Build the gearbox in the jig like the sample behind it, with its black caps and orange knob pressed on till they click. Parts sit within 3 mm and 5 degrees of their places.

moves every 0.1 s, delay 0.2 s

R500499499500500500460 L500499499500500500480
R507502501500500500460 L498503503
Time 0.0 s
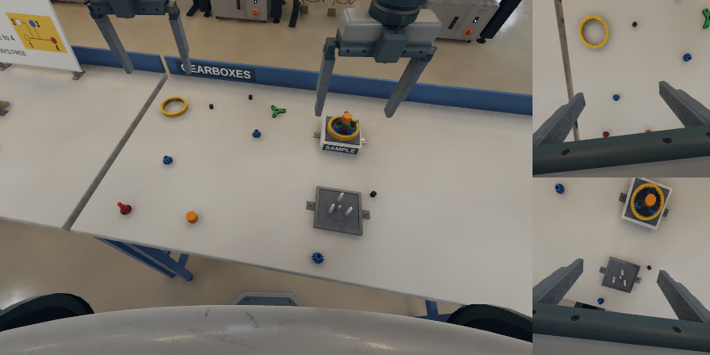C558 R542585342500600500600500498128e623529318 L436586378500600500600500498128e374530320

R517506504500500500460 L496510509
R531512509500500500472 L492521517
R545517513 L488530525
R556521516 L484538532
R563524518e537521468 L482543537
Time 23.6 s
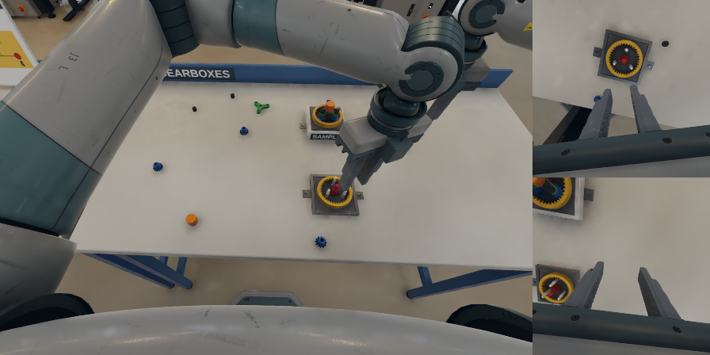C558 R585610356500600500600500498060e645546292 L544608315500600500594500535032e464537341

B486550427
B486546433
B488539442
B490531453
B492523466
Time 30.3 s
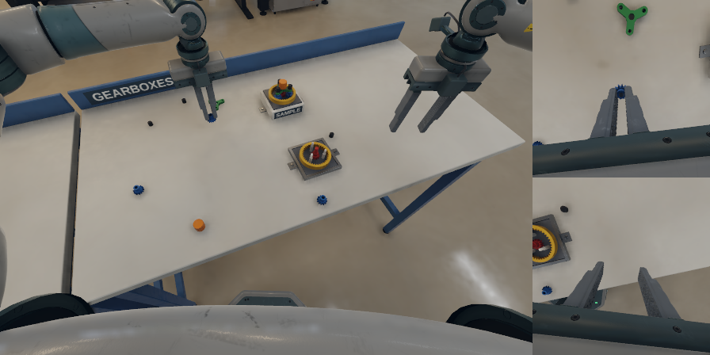C558 R586611356500600500600500498060e647546296 L461623382500600500593500536013e391549333

L567494479e549496519
L568498479
L568499478
L568499478
L568499478
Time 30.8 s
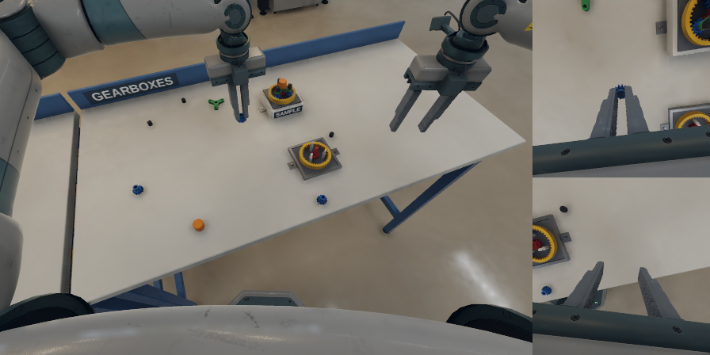C558 R586610356500600500600500498060e647546296 L486620374499600500593501536013e409546340

L568499478
L568500478e561502508
L567501479e560502505
L562504480e559504503
L556508482e554507500
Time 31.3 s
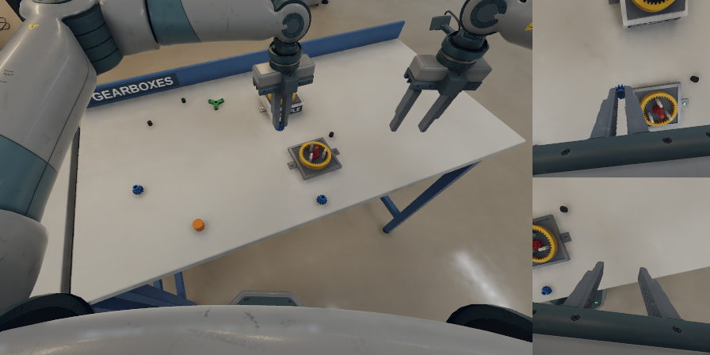C558 R586611356500600500600500498060e647546296 L513620366499600500593501536013e431548344

L544511485e543509500
L533511489e532509498
L520508493e520505499
Le511503499
hold
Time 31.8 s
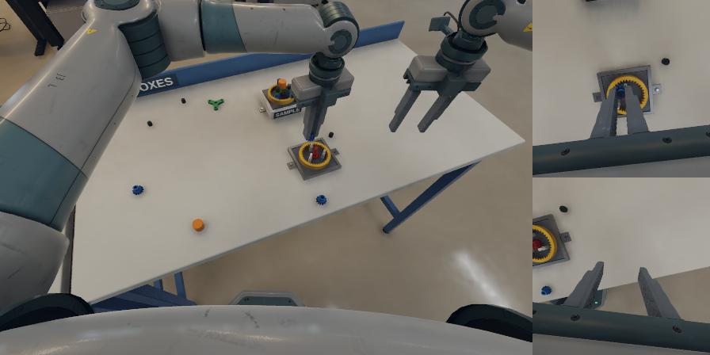C558 R586611356500600500600500498060e646546296 L530624361500600500593500536013e447550344

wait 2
L499500499
L499502499
L499507499
L499512499
L499516499
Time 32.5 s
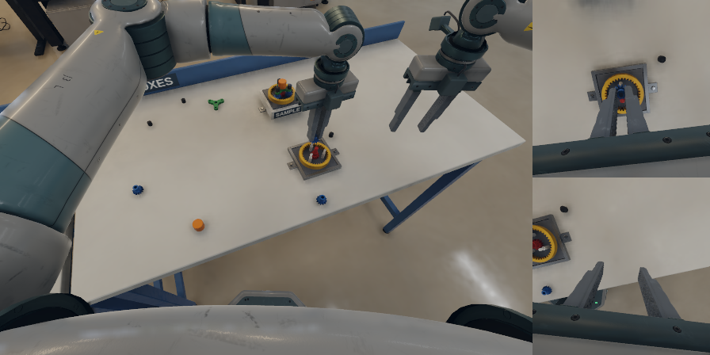C558 R586610356500600500600500498060e646546296 L531625361500600500593500536013e448550344

L499517499
L499516499
L499514499
L498513499
L498515499
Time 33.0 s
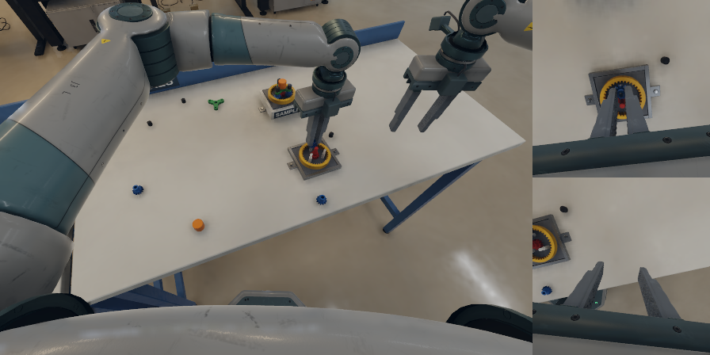C558 R586610356500600500600500498060e646546296 L531631361500600500593500536013e448554344

L498517499
L499516499
hold
hold
hold
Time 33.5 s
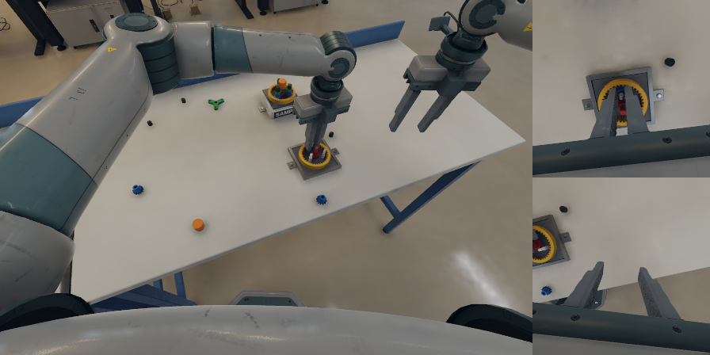C558 R586611356500600500600500498060e646546296 L531636361500600500593500536013e448557343

hold
hold
L500499499500500500510
L500499499500500500506
hold
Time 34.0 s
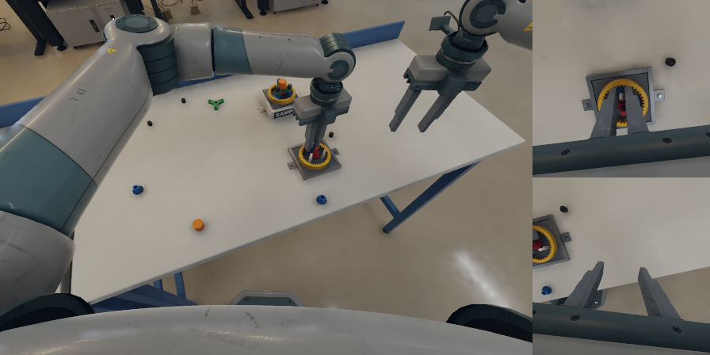C558 R586610356500600500600500498060e646546296 L531636361500600500593500536023e448557344

L499499499
L499498499
L499493499
L499486499
L499477499
R497499498500500500472 L497472498
